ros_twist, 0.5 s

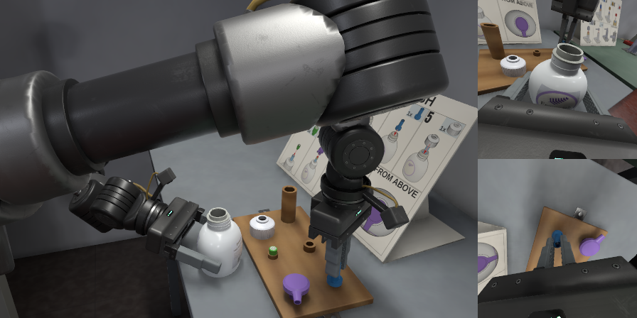R 556 -287 53, 0 0 -100, -95 -31 -1, 14. L 439 -135 38, 63 -74 -26, -76 -65 0, 91. Base. Camera 145 -658 500, 48 76 -44, 85 -53 -1

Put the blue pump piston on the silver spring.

right_twist: {linear: {x: -0.075, y: 0.096, z: 0.143}, angular: {x: 0.00, y: 0.02, z: 0.00}}
right_gripper: {position: 0.009}
left_twist: {linear: {x: 0.000, y: 0.000, z: 0.000}, angular: {x: 0.00, y: 0.00, z: 0.00}}
left_gripper: {position: 0.082}
cmd_vel: {linear: {x: 0.000, y: 0.000}, angular: {z: 0.000}}
